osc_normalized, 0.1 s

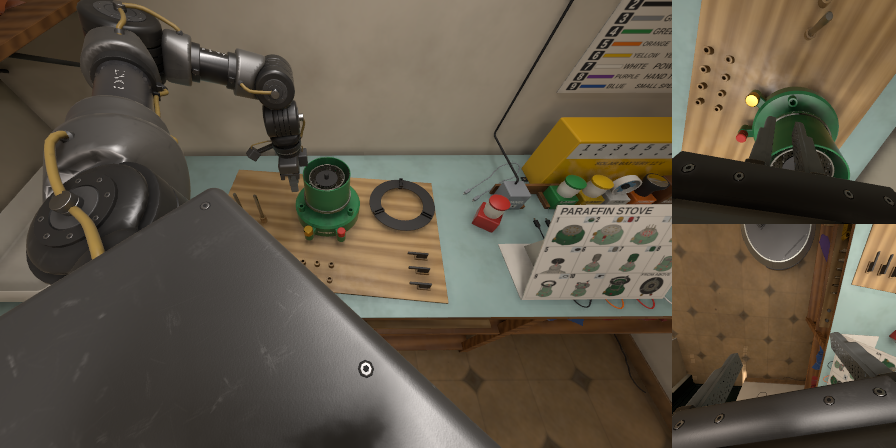R 375 -274 444, 0 0 -100, 48 88 0, 110. L 400 494 220, 1 0 -100, 67 74 1, 22. Base. Head 43 56. Camera 103 50 779, 41 39 -83, 69 -73 0

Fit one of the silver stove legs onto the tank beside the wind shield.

[0.000, 0.000, 0.000, 0.000, 0.000, 0.000, -1.00, -0.090, 0.126, -0.022, 0.012, 0.005, 0.056, 0.60, 0.000, 0.000, 0.000, 0.000, 0.000]
